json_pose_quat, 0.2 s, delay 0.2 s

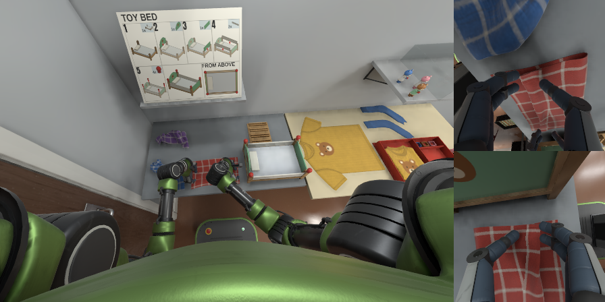R 416 -69 31, 2 -42 -91, -100 2 -3, 32, tips 0 -25 145, 12 24 147, -12 24 147. L 415 162 30, -3 -17 -98, 94 -33 3, 32, tips 0 25 146, 12 -24 146, -12 -24 146. Base. Camera 96 -3 894, 47 -3 -88, -6 -100 0
{"right": {"position": [0.416, -0.069, 0.031], "rotation": [0.144, 0.682, -0.698, 0.163], "gripper": 0.032, "thumb": [0.000, -0.025, 0.145], "index": [0.012, 0.024, 0.147], "middle": [-0.012, 0.024, 0.147]}, "left": {"position": [0.415, 0.162, 0.030], "rotation": [0.063, 0.814, 0.575, -0.061], "gripper": 0.032, "thumb": [0.000, 0.025, 0.146], "index": [0.012, -0.024, 0.146], "middle": [-0.012, -0.024, 0.146]}, "base": [0.000, 0.000, 0.000]}

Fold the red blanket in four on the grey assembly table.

{"right": {"position": [0.416, -0.068, 0.033], "rotation": [0.173, 0.676, -0.704, 0.132], "thumb": [0.000, -0.026, 0.146], "index": [0.012, 0.024, 0.146]}, "left": {"position": [0.419, 0.161, 0.031], "rotation": [0.026, 0.816, 0.572, -0.080], "index": [0.012, -0.025, 0.147]}}
